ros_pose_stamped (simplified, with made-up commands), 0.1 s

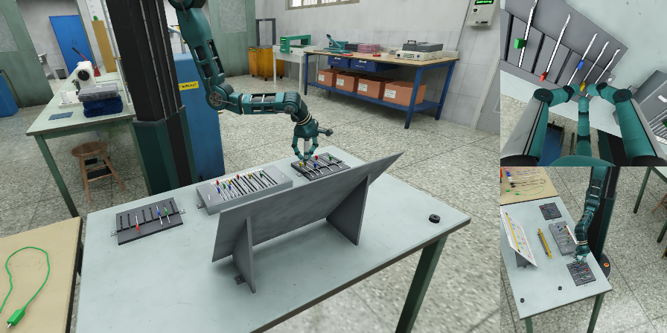R 473 49 876, 0 -1 -100, -75 -67 1, 14, tips 0 -15 153, 13 8 152, -13 8 152. Base. Camera 568 -937 1375, -28 83 -48, 96 28 -6
pose: {position: {x: 0.4735, y: 0.0489, z: 0.8759}, orientation: {x: 0.913, y: -0.408, z: 0.001, w: 0.004}}
gripper: {position: 0.0137}
thumb: {thumb_x: 0.0000, thumb_y: -0.0153, thumb_z: 0.1527}
index: {index_x: 0.0131, index_y: 0.0075, index_z: 0.1522}
middle: {middle_x: -0.0130, middle_y: 0.0075, middle_z: 0.1523}
base: {forward: 0.0000, left: 0.0000, turn_left: 0.000}

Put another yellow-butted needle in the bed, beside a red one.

pose: {position: {x: 0.4735, y: 0.0490, z: 0.8608}, orientation: {x: 0.913, y: -0.409, z: 0.002, w: 0.002}}
gripper: {position: 0.0140}
index: {index_x: 0.0132, index_y: 0.0079, index_z: 0.1523}
middle: {middle_x: -0.0129, middle_y: 0.0067, middle_z: 0.1522}
base: {forward: 0.0001, left: 0.0000, turn_left: 0.000}
